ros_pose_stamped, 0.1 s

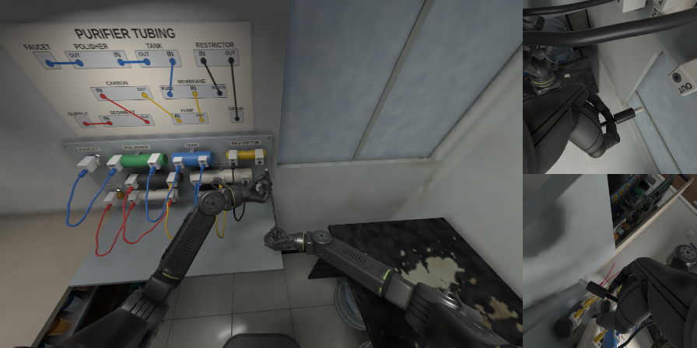R 475 -26 111, 76 64 -7, -64 73 -25, 6, tips 14 25 91, 15 51 92, 6 36 62, -9 34 55, -18 32 50. L 540 -29 342, 52 -73 45, -4 50 86, 0, tips 15 -33 90, 16 -47 92, 6 -38 53, -8 -36 47, -18 -35 43. Base. Head 0 44. Camera 136 -1 745, 72 0 -69, 0 -100 0
right_pose: {position: {x: 0.4752, y: -0.0265, z: 0.1108}, orientation: {x: -0.337, y: 0.651, z: 0.150, w: 0.664}}
right_gripper: {position: 0.0058}
right_thumb: {thumb_x: 0.0143, thumb_y: 0.0254, thumb_z: 0.0907}
right_index: {index_x: 0.0149, index_y: 0.0513, index_z: 0.0916}
right_middle: {middle_x: 0.0056, middle_y: 0.0362, middle_z: 0.0621}
right_ring: {ring_x: -0.0086, ring_y: 0.0337, ring_z: 0.0553}
right_little: {little_x: -0.0176, little_y: 0.0324, little_z: 0.0503}
left_pose: {position: {x: 0.5404, y: -0.0294, z: 0.3423}, orientation: {x: 0.475, y: 0.224, z: 0.153, w: 0.837}}
left_gripper: {position: 0.0000}
left_thumb: {thumb_x: 0.0146, thumb_y: -0.0334, thumb_z: 0.0902}
left_index: {index_x: 0.0156, index_y: -0.0469, index_z: 0.0917}
left_middle: {middle_x: 0.0058, middle_y: -0.0381, middle_z: 0.0528}
left_ring: {ring_x: -0.0082, ring_y: -0.0359, ring_z: 0.0468}
left_little: {little_x: -0.0181, little_y: -0.0349, little_z: 0.0429}
base: {forward: 0.0000, left: 0.0000, turn_left: 0.000}
head: {pan: -0.001, tilt: 0.759}

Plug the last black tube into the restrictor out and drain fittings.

right_pose: {position: {x: 0.4752, y: -0.0266, z: 0.1108}, orientation: {x: -0.337, y: 0.651, z: 0.150, w: 0.664}}
right_gripper: {position: 0.0016}
right_thumb: {thumb_x: 0.0143, thumb_y: 0.0279, thumb_z: 0.0907}
right_index: {index_x: 0.0149, index_y: 0.0463, index_z: 0.0916}
right_middle: {middle_x: 0.0056, middle_y: 0.0362, middle_z: 0.0622}
right_ring: {ring_x: -0.0086, ring_y: 0.0337, ring_z: 0.0552}
right_little: {little_x: -0.0173, little_y: 0.0323, little_z: 0.0504}
left_pose: {position: {x: 0.5403, y: -0.0296, z: 0.3424}, orientation: {x: 0.475, y: 0.225, z: 0.153, w: 0.837}}
left_thumb: {thumb_x: 0.0199, thumb_y: -0.0593, thumb_z: 0.0657}
left_index: {index_x: 0.0226, index_y: -0.0185, index_z: 0.0643}
left_middle: {middle_x: 0.0058, middle_y: -0.0381, middle_z: 0.0527}
left_ring: {ring_x: -0.0083, ring_y: -0.0357, ring_z: 0.0468}
left_little: {little_x: -0.0179, little_y: -0.0350, little_z: 0.0430}
base: {forward: 0.0000, left: 0.0002, turn_left: 0.000}
head: {pan: -0.003, tilt: 0.760}
